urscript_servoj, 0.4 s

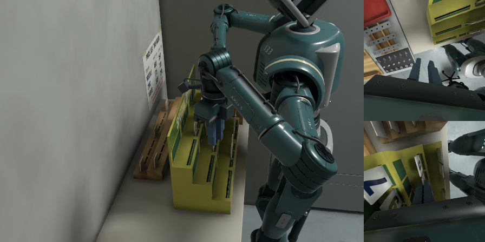R joints 92 29 -101 129 85 -81 5, 296 -64 165, -1 1 -100, -100 -8 1, 2. L joints 94 102 -58 135 117 -115 -167, 221 382 350, 0 0 -100, -43 -90 0, 20. Torso joints 490. Base. Camera 68 1135 922, 25 -79 -56, -96 -27 -6
servoj([1.5993, 0.5028, -1.7561, 2.2489, 1.4871, -1.4134, 0.0948]) # right
rq_move(251) # right
servoj([1.6353, 1.7805, -1.0070, 2.3544, 2.0340, -2.0109, -2.9127]) # left
rq_move(209) # left
set_torso([0.490])
set_base([0.000, 0.000, 0.0000])

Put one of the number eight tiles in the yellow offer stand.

servoj([1.5876, 0.4916, -1.7674, 2.2394, 1.4698, -1.4129, 0.0980]) # right
rq_move(255) # right
servoj([1.6340, 1.7786, -1.0086, 2.3518, 2.0318, -2.0101, -2.9140]) # left
